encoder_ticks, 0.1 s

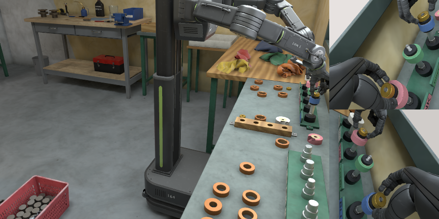R joints 87 39 -111 80 96 -30 -7, 609 -155 141, 0 -1 -100, 71 70 -1, 32, tips 11 17 105, 20 61 105, 6 62 106, -9 34 53, -18 33 48. L joints 91 23 -119 82 64 -32 50, 608 46 139, 0 0 -100, -87 49 0, 32, tips 14 -17 105, 20 -62 106, 5 -61 105, -8 -34 52, -18 -33 47. Torso joints 778. Base. Camera 442 -1351 563, -35 83 -43, 92 39 0
3040,2493,779,2959,3138,1705,1972,32,11,17,105,20,61,105,6,62,106,-9,34,53,-18,33,48,3088,2312,697,2983,2778,1679,2617,32,14,-17,105,20,-62,106,5,-61,105,-8,-34,52,-18,-33,47,778,0,0,2048

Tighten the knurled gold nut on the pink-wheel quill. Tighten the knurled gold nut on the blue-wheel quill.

3034,2494,789,2953,3163,1702,1927,32,11,17,105,20,61,105,6,62,106,-8,34,54,-18,33,49,3088,2311,697,2986,2760,1670,2653,32,13,-17,105,20,-62,106,5,-62,105,-8,-34,54,-17,-33,50,778,0,0,2048
